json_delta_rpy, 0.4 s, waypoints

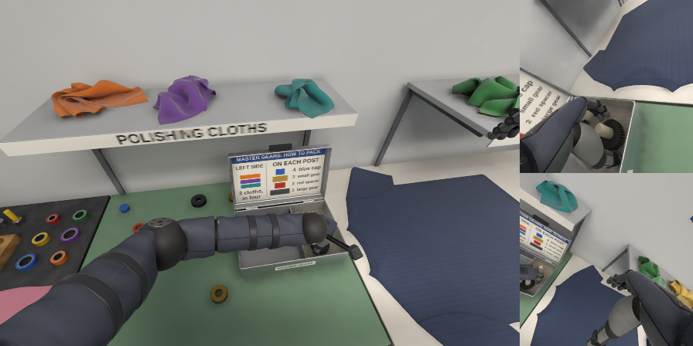R 428 -435 448, 0 0 -100, 100 0 0, 96, tips 15 -12 123, 21 106 124, 4 106 125, -13 107 122, -28 104 102. L 497 -190 46, 0 -1 -100, -81 59 0, 64, tips 15 -7 125, 24 -86 126, 6 -86 125, -10 -41 63, -22 -40 57. Head 0 43. Camera 133 0 678, 73 0 -68, 0 -100 0

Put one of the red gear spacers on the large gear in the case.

{"right": {"position": {"x": 0.1, "y": 0.0, "z": 0.0}}, "left": {"position": {"x": 0.1, "y": -0.5, "z": 7.6}, "grip": 0.66, "thumb": {"thumb_x": -0.7, "thumb_y": -0.3, "thumb_z": 0.0}, "index": {"index_x": 0.0, "index_y": 0.6, "index_z": -0.1}, "middle": {"middle_x": 0.0, "middle_y": -0.1, "middle_z": 0.0}, "ring": {"ring_x": 0.0, "ring_y": 1.2, "ring_z": 3.2}, "little": {"little_x": 0.4, "little_y": 0.2, "little_z": 1.5}}}
